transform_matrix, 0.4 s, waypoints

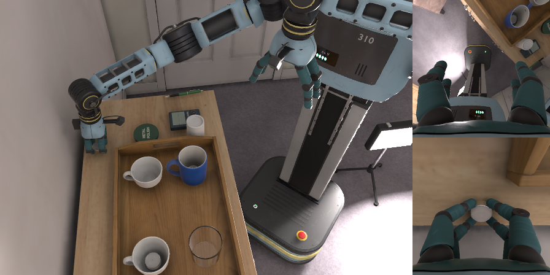R 565 -518 16, 6 -6 -100, 71 71 0, 16, tips 19 -15 130, 19 16 131, -19 16 131, -19 -16 131. L 344 -55 366, 0 0 -100, 0 -100 0, 112, tips 19 66 131, 19 -66 131, -19 -66 131, -19 66 131. Camera 883 133 873, -50 -37 -78, -59 80 0
right matrix: -0.706 0.706 0.057 0.565 0.703 0.708 -0.062 -0.518 -0.084 -0.003 -0.996 0.016; gripper: 0.016; thumb: 0.019 -0.015 0.130; index: 0.019 0.016 0.131; middle: -0.019 0.016 0.131; ring: -0.019 -0.016 0.131
left matrix: 1.000 0.002 -0.002 0.344 0.002 -1.000 0.002 -0.055 -0.002 -0.002 -1.000 0.366; gripper: 0.112; thumb: 0.019 0.066 0.131; index: 0.019 -0.066 0.131; middle: -0.019 -0.066 0.131; ring: -0.019 0.066 0.131

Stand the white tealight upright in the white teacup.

right matrix: -0.706 0.706 0.058 0.564 0.703 0.708 -0.063 -0.518 -0.085 -0.004 -0.996 0.034; gripper: 0.001; thumb: 0.019 -0.008 0.128; index: 0.019 0.005 0.126; middle: -0.019 0.004 0.126; ring: -0.019 -0.004 0.126
left matrix: 1.000 0.006 -0.005 0.356 0.006 -0.997 -0.075 -0.053 -0.006 0.075 -0.997 0.360; gripper: 0.100; thumb: 0.019 0.056 0.131; index: 0.019 -0.056 0.131; middle: -0.019 -0.056 0.131; ring: -0.019 0.056 0.131
